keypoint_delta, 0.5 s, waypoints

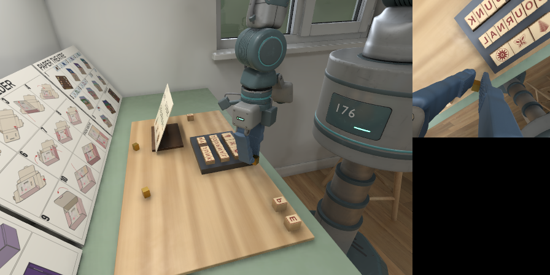R 100 318 443, 0 100 0, 64 0 77, 13. Base. Camera 381, -2 51 86, 100 4 0

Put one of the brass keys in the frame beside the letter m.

R403498641504500521511498491 B500500500
